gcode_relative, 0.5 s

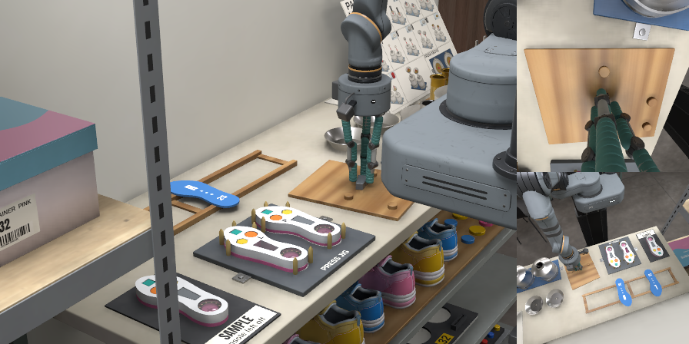R 396 -210 32, -1 0 -100, -65 -76 0, 22. Camera -386 1154 740, 55 -73 -41, -80 -60 -2

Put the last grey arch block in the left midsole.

G91 G1 X-1.1 Y55.6 Z39.4 A0.2 B0.0 C7.3 S17.2
